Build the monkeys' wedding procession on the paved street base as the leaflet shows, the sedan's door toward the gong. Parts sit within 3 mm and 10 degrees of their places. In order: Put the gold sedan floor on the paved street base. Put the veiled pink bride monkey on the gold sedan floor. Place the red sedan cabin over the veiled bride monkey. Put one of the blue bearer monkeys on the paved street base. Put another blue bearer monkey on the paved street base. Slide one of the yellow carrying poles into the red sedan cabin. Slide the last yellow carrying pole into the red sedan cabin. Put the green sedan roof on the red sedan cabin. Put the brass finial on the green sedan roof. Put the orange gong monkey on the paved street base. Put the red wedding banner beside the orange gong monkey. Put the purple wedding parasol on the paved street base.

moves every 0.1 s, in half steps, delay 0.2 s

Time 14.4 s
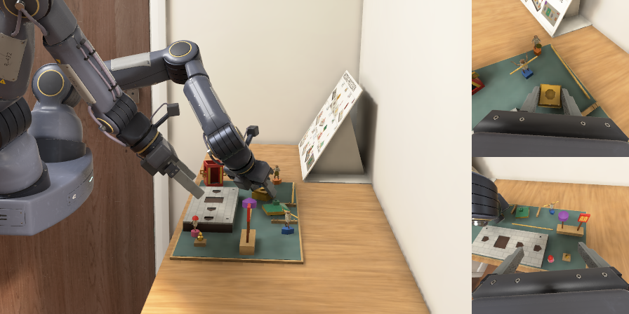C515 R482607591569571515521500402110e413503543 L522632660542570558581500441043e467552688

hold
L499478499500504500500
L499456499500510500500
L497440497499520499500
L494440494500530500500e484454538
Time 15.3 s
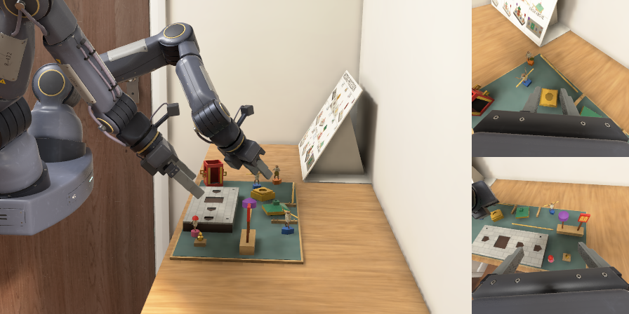C515 R482607591569571515521500402110e413503543 L518618656557570543560500420038e463539696

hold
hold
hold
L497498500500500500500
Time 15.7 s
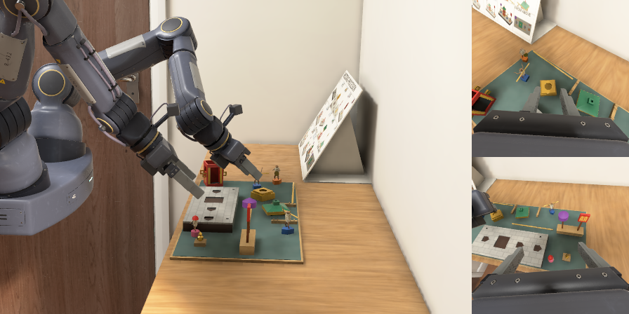C515 R482607591569571515521500402110e413503543 L514618653561570537552500414039e462537697

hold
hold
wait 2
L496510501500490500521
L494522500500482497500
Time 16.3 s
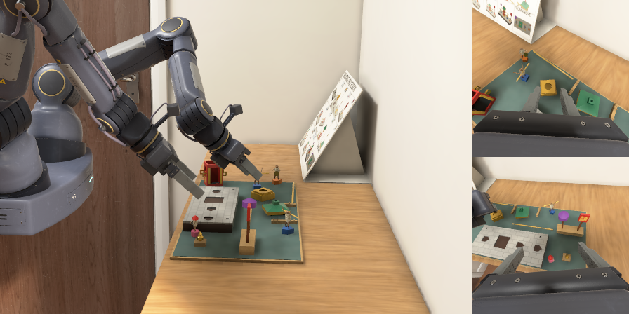C515 R482607591569571515521500402110e413503543 L514618653561570537552500414039e462537697

L500526503500482497500
L507522510500486500500
L504514510
L500506506500498500500
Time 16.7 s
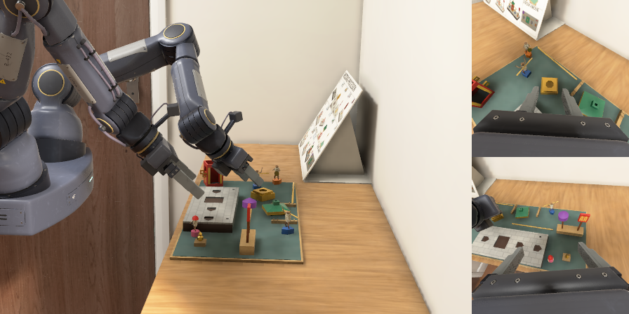C515 R482607591569571515521500402110e413503543 L515623654557570544562500421060e464542693

hold
hold
hold
L507508507
L515518513
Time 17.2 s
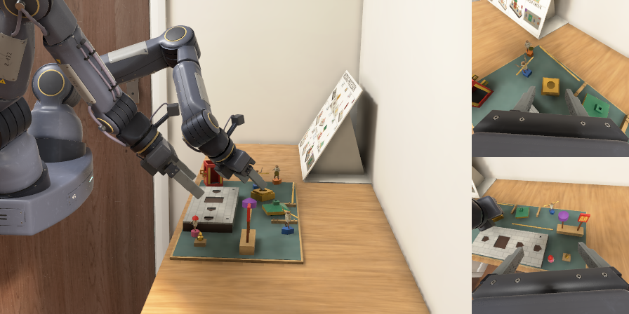C515 R482607591569571515521500402110e413503543 L515624655556570545562500422060e464543693

L518522516
L517520515
L514518512
L510514510
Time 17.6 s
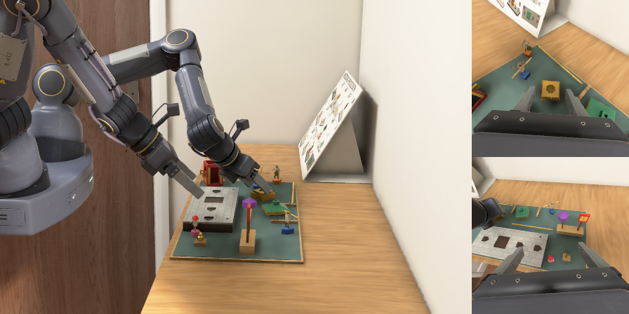C515 R482607591569571515521500402110e413503543 L519629657556570545562500422060e465546694

L507510510
L507508507
L504506504
hold
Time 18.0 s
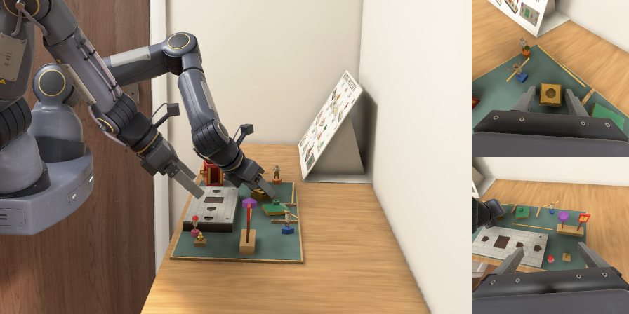C515 R482607591569571515521500402110e413503543 L521631659556570545562500422060e466548695

hold
L497498500500498500495
hold
hold
L499498501
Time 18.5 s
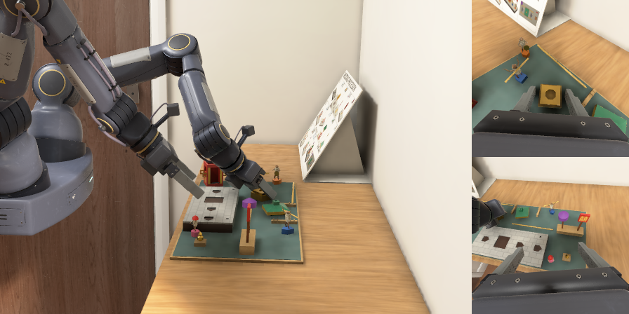C515 R482607591569571515521500402110e413503543 L521632659556570545563500422060e466548694

L499498501500502500495
hold
L499498501500500500495
hold
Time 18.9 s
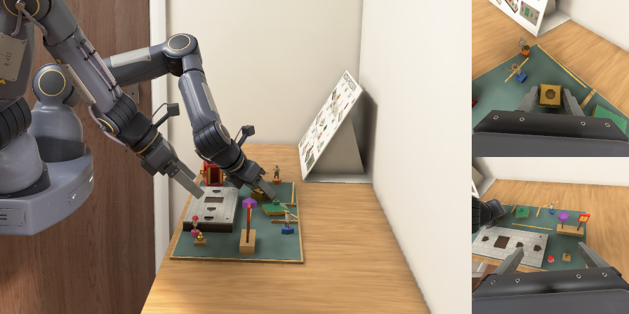C515 R482607591569571515521500402110e413503543 L521632659556570545562500422050e466548694

L499498501500500500494
hold
hold
hold
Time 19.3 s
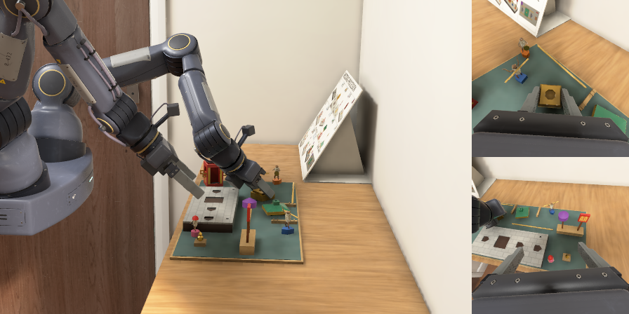C515 R482607591569571515521500402110e413503543 L521632659556570545563500422043e466548694

L497480500499500499495
L497458500499502499500
L496440496500512500500
L490436490500524500500
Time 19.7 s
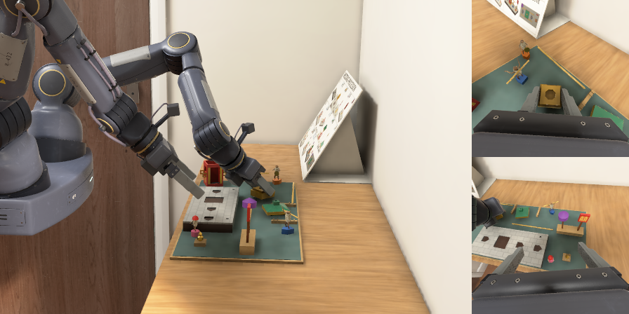C515 R482607591569571515521500402110e413503543 L521628659557570544562500422043e465545696

L472456477500530500500
L454478466500532500500
L450492462499532499500e491486514
L450496462499534499500
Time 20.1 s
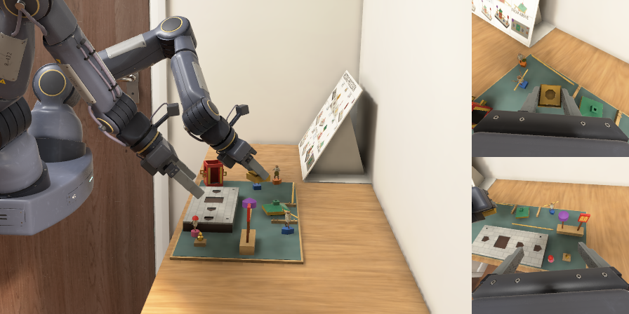C515 R482607591569571515521500402110e413503543 L516618655564570532544500410043e461536700

L451498464500532500500
L450498462500532500500
L447500459499534499500
L444504459497534500500
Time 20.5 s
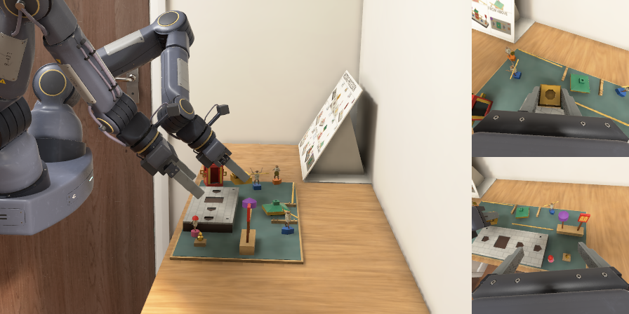C515 R482607591569571515521500402110e413503543 L505618646571569515521499402043e459533702

L446512461499528501500
L451518466500524500500
L467524477500516500500
L482526490
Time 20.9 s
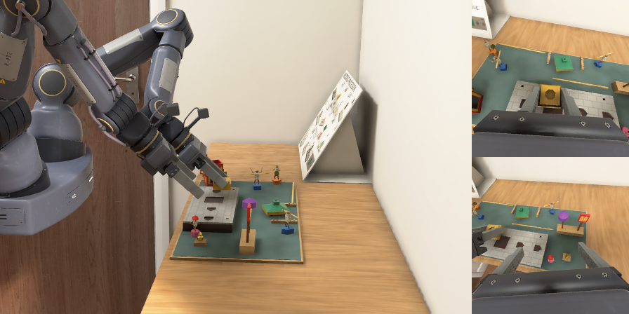C515 R482607591569571515521500402110e413503543 L494620637572569498498498400043e459533701

L492518497500502500500
hold
hold
hold
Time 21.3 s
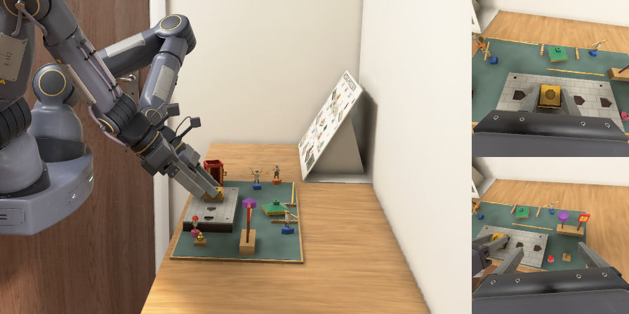C515 R482607591569571515521500402110e413503543 L491624636572569495495498400043e461536700

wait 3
L499500501500500497500
L500502500500500492500
L500504500500500489500
L499504501
hold
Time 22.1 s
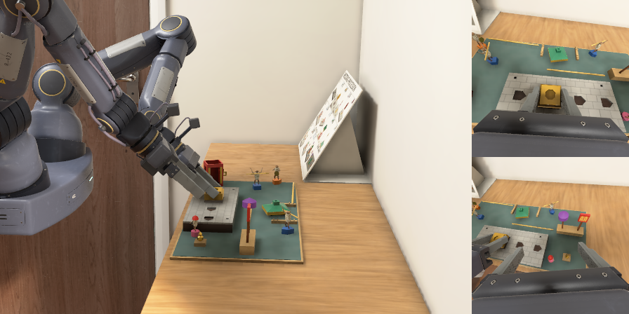C515 R482607591569571515521500402110e413503543 L492625636575567495495499400043e462538698

L499502501
L497504500
hold
L499502501
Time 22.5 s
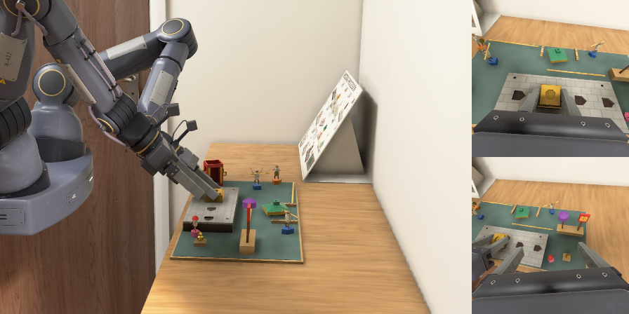C515 R482607591569571515521500402110e413503543 L492626636576565496495499400043e462539698

L499502501
L499502501
hold
hold
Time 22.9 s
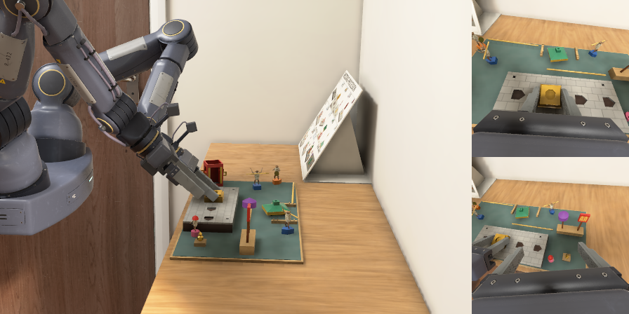C515 R482607591569571515521500402110e413503543 L492626636576565496495499400043e463539697

L499502501498500507500
L499498501500500517500
L497496503501500516500
L497496500500502508500
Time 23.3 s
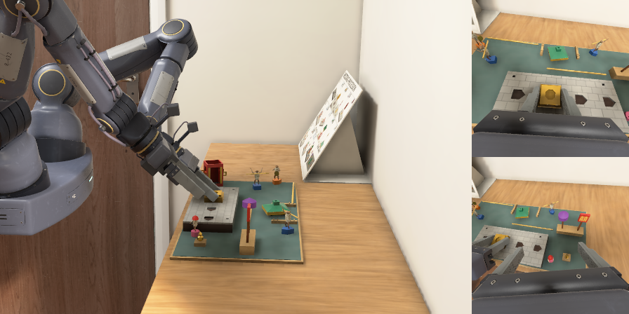C515 R483607591569571515521500402110e413503543 L492626636572569496495499400043e462538699

L497500500
L497502500500500500500
hold
hold
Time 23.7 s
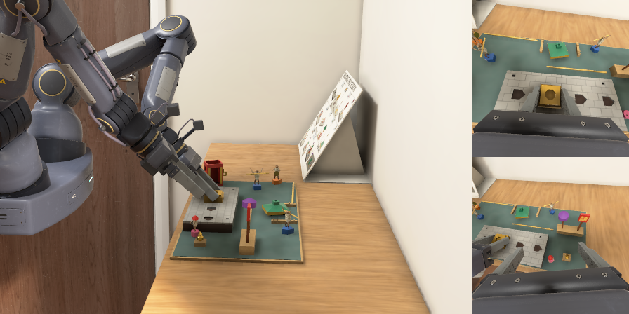C515 R482607591569571515521500402110e413503543 L492626636569572495495498400043e461537700

L499500501
L499502501
hold
hold
L499498501500500500500
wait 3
L499498501500500500510
L499498501500500500509
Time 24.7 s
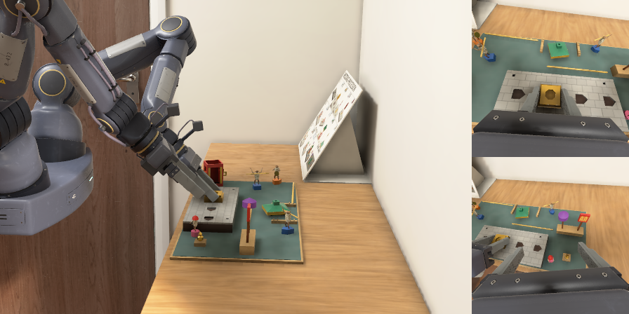C515 R482607591569571515521500402110e413503543 L492627636569572496495499400043e461537700

hold
hold
hold
hold
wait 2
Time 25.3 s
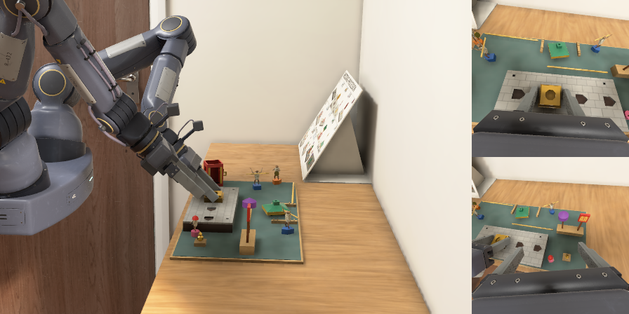C515 R482607591569571515521500402110e413503543 L492627636569572496495499400052e461537700

L499500499
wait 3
R496512501497496514460 L482484504
R493524501492494527460 L466468505
R494520503492494527460 L466458511500502503500
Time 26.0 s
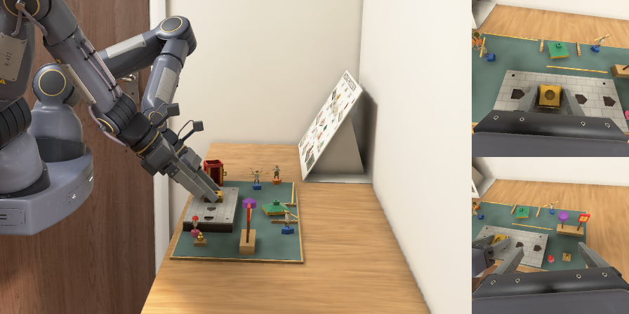C515 R482607591568572515521500402110e414502545 L491626636569572496495499400052e461536700

R491516503494494525460 L471452516500504508500
R494510500495496521460 L478456524501504510500
R497506500495496515460e507488545 L489472529500504508500
R496508501495496513464e511500517 L499482534500506508500
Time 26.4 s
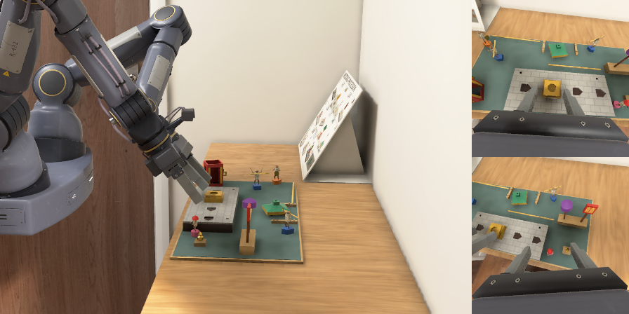C515 R481612591551585514526500403068e415497559 L484617639567574494493499400052e454526705

R494510500495498513500e513508496 L502486537503506509500
R496508501495498513500e513514479 L502486540501504507500
R494510500495496518500e518522466 L503482552501508510500
R493514498494494525500 L507476574503512514500
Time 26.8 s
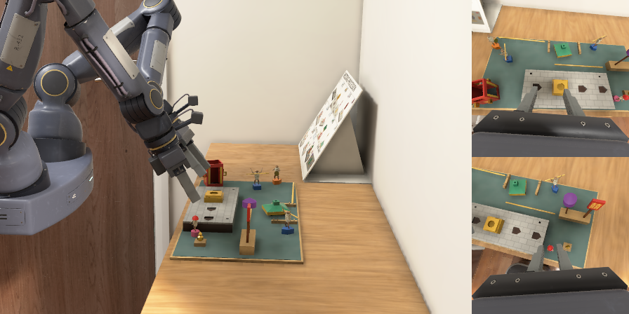C515 R481614591542590512528499404025e417498559 L484613646561579492489499401052e447520715

R490518501491492528500 L508472586503512511500
R490518501489492529500 L508472589501514507500e408460552
R492520500491494528500 L509472591501516501500e409464543
R494526500492494521500 L512470591499516496500e409466529
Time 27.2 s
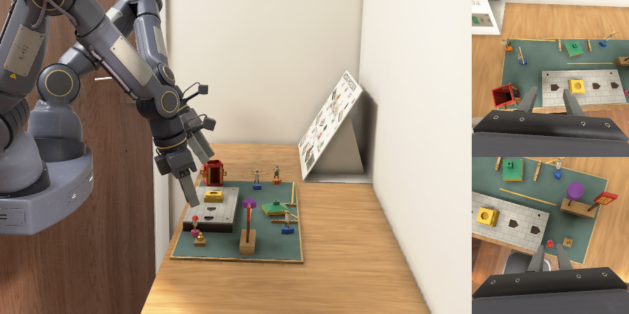C515 R480617591524597508533500405025e424504554 L486608662554584489481499402052e428510728

R497522500494496514500 L514468589499514490500e412468518
L514466589497514486500e418474512
R497502500 L512468582495514483500e432484513
L510472571495510483500e447502529
